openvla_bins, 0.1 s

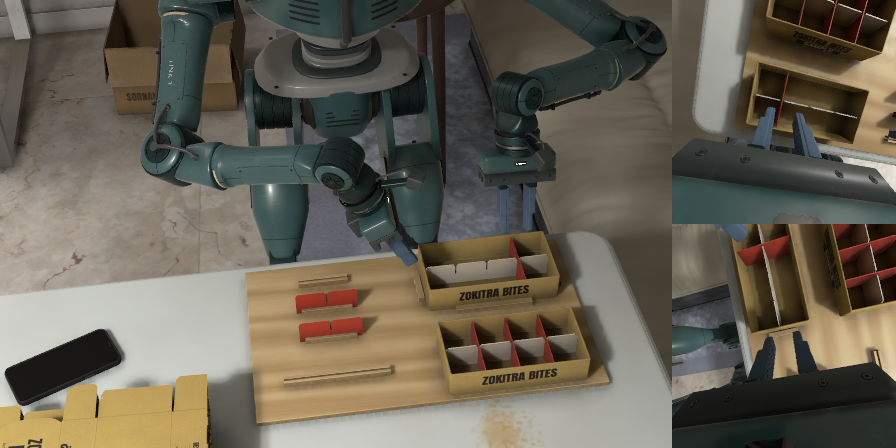R 109 39 1724, 50 60 62, 11 67 -74, 26. L 282 -3 1753, 5 92 40, -99 9 -8, 26. Base. Camera 1301, -4 -74 -67

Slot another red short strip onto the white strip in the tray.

111 131 125 128 125 132 60 126 122 123 128 128 128 61 128 128 128
